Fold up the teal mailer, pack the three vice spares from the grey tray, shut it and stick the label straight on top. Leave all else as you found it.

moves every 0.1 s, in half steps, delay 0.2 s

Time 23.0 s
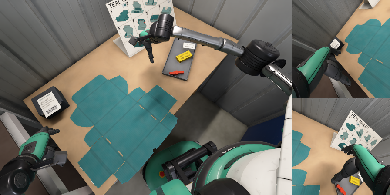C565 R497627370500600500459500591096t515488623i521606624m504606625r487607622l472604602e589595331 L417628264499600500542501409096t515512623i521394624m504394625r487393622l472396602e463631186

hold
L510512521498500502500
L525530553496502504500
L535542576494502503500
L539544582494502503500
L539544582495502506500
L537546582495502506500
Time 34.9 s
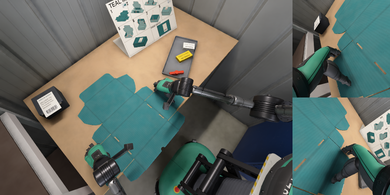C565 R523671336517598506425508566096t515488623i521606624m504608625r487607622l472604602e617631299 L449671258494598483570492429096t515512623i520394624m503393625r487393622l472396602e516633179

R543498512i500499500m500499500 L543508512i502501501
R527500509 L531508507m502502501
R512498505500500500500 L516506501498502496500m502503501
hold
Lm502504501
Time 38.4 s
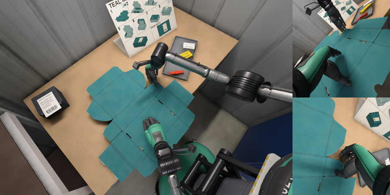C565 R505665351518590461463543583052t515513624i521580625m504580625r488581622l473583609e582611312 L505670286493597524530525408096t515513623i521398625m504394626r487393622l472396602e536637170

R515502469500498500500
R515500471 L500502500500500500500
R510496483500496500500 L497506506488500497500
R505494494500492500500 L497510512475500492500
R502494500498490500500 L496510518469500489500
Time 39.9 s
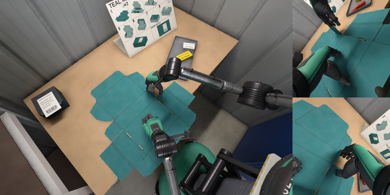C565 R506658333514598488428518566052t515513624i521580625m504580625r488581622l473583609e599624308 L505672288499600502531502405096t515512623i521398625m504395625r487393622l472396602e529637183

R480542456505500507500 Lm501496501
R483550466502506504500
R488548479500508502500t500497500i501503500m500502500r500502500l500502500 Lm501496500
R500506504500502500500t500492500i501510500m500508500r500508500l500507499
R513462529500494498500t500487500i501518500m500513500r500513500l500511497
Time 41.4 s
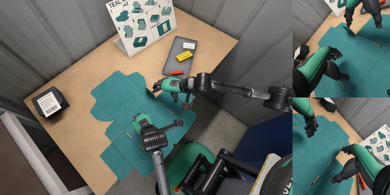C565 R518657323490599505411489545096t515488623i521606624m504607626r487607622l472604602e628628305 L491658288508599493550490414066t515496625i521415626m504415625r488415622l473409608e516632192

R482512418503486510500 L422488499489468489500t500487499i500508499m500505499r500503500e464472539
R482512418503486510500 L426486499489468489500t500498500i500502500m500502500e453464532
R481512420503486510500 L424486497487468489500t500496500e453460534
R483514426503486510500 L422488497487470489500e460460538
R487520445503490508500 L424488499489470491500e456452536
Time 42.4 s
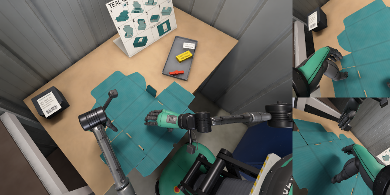C565 R509667291475597507407475526096t515488623i521606624m504607626r487607622l472604602e628634292 L450651287537592484583460461051t515487625i521420626m504420625r488419622l472417610e494609213

R502514500 L500500498500500500500
R502506500
hold
hold
Rt501499500
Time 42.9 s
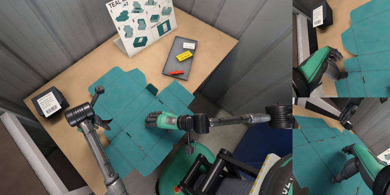C565 R509670291476597507407475526096t515488623i521606624m504607626r487607622l472604602e628634292 L447651287540591484584458466051t515487625i521420626m504420625r488419622l472417610e493607214

hold
hold
Rt501499499
hold
hold
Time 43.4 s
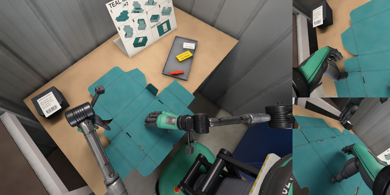C565 R509670291476597507407475526096t515488623i521606624m504607626r487607622l472604602e628634292 L447651287539591484584458466051t515487625i521420626m504420625r488419622l472417610e493607214

Rt501500500
Rt501502500
Rt502503501
Rt502504501
hold
hold
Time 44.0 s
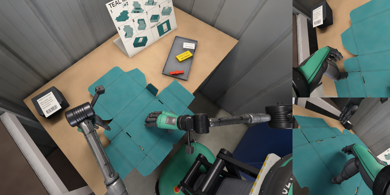C565 R510670291476597507407475526096t515488622i521606624m504607626r487607622l472604602e628634292 L447651287539591484584458466051t515487625i521420626m504420625r488419622l472417610e493607214

hold
hold
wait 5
L498526504
L495550506
L495562508
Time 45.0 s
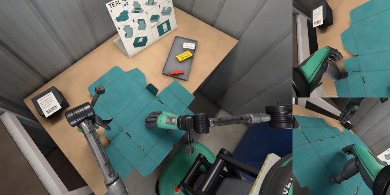C565 R510670291476597507407475526096t515489622i521606624m504607626r487607622l472604602e628634292 L447651287539591484584458466051t515487625i521420626m504420625r488419622l472417610e493607214

L495558508
L502550504
L510540499
L521524494
L529508491
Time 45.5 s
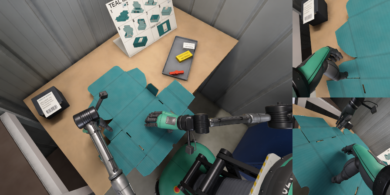C565 R510670291476597506407475526096t516489622i521606624m504607626r487607622l472604602e628634292 L446666288540590484584457466051t515487625i521420626m504420625r488419622l472417610e496608217

L531502487
R498502500500500500500 L529500487500502500500
R494506503497500488500 L519496492500506500500
R491510505494502475500 L506492497500508500500
R489510507491502467500 L498490498500508498500
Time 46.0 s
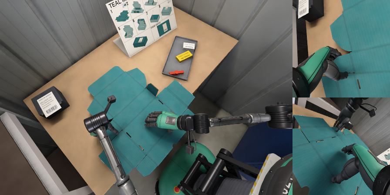C565 R510671291477597506406477526096t515490622i521606624m504607626r487607622l472604602e626634293 L454668286539591484584458465052t515487625i521420626m504420625r488419622l472417610e498615210

R491508505491500467500 L500486498500510500500
R496506504494500479500t500502501 L506474499503520506500
L514462501507530513500
Rt499498500m499501500 L524462502510532517500i500503500
Rt498497500 L534468505514532517500
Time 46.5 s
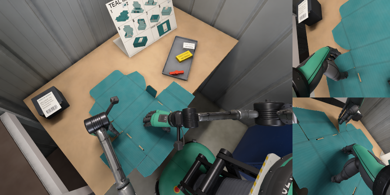C565 R508672292500600500404500527096t517491623i521606624m505606625r487607622l472604602e616634295 L454663285534592481580461453053t515487625i521418626m504420625r488419622l472417610e497616207

Rt499497500 L547482512516528518500
L554492519516524518500
L558504525513518513500
L556516527509510511500
L550532525507504507500i501501500
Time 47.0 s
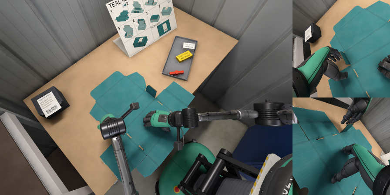C565 R508672292499600500404499527096t515488623i521606624m504606625r487607622l472604602e616634295 L465658288513598487570482430051t515487625i521420626m504420625r488419622l472417610e501622197

L544542522508500505500
L534550519504494502500i501501499
L523548514502492502500t500497500i500504500m500503500r500503500l500501499
Rm499500501 L496506502500498500500t500495500i500505500m500505500r500505500l500506499e496496498
L473464483498506498500t500495500i500504501m500505500r500505500l500504500
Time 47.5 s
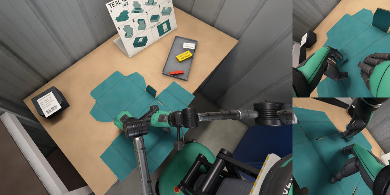C565 R508672292499600500404499527096t515488623i521606624m504607625r487607622l472604602e616634295 L476668294507599493570490429051t515487625i521422625m504420625r488419622l472417610e507627197

L453446467498512500500t500496500m500505500r500505500l500506500
R502502504500498498500 L450450455500516500500t500499500i500501500m500501500r500504500
R501486510500488498500 L461466448502522500500t500492499i500504499m500503499
R498470518500478498500 L477478448504530502500t501484497i500508498m500504499
R498474526500468498500 L498488456508534503500t500499500i500499500m500501500
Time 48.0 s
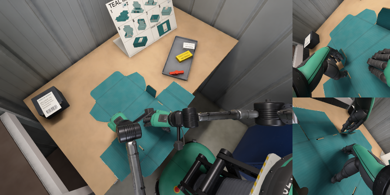C565 R509672292500600500403500525096t516488623i521606624m504607626r487607622l472604602e616633296 L467658287506600492564490424039t515481625i521427625m504426625r488427622l472425609e500623189

R499488528500464498500 L517496465510536503500
R497498528498462500500m501500499 L525500468510536505500i500496501
R497498528498460500500 L529500469510536505500
R497500530500460500500 L539498471514532503500
R497500528500462500500 L551496475520528502500
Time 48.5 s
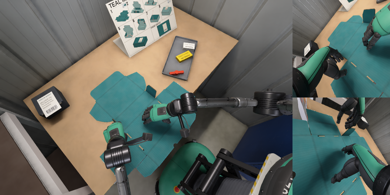C565 R508668299501600500400501495096t516488623i521606624m504606625r487607622l472604602e615627307 L469656277500600499536498407035t515478624i521428625m504428625r488427622l472425609e499621173

R498500526500462500500 L559496475522526500500
R499500528500462500500 L559498473522526500500
R499500528500460500500 L557498475522528500500
R497502528500462500500 L557498475522528500500
R496512522500470500500 L557500475522526500500
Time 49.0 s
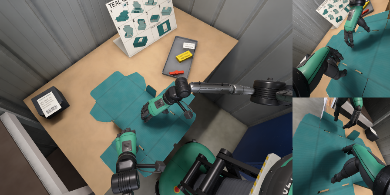C565 R508668306501600500409501460096t515488623i521606624m504607625r487607622l472604602e610621314 L483656270500599517510517402035t515478624i521428625m504428625r488427622l472425609e503618155

R499524514500478500500 L559502473524524500500
R499532508500488500500 L559506469528522499500
R500532502 L559512467530518499500
R502524500 L555518465532512497500e529476450
R504522498m499501501 L552524465533506495500e574514459
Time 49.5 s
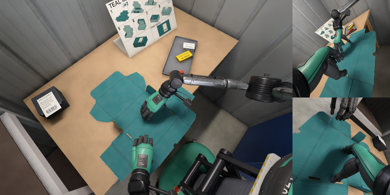C565 R507672311500600500419500441096t515488623i521606624m505606624r487607622l472604602e606620315 L499656264506592539488539409035t515479624i521428625m504428625r488427622l472425609e506610140

Rm499501502 L545530466533500495500e623548469
L543532466535498493500e654558486
Rt500501500m498502502 L543532466537498495500e652548504
R504522500m498503502 L541528468534500497500e629534516
L524518480520500498500
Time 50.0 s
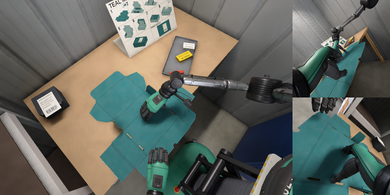C565 R507672311498600500419498441096t515487623i521606624m505605624r487607622l472604602e607620314 L513662255511576564488565425035t515479624i521428625m504428625r488427622l472425609e537619134

hold
hold
hold
Rm498504501 L498502502500500500500
hold
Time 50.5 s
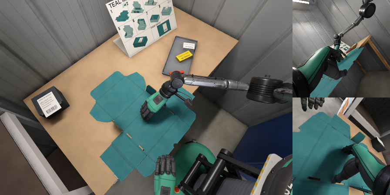C565 R507672311497600499419497441096t515487623i521606624m504605625r487607622l472604602e607620314 L518665251512567573489574434035t515479624i521428625m504428625r488427622l472425609e547621135

Rt501501500
Rt501502500
hold
Rt501503500m498504501
Rt501505501m498504501
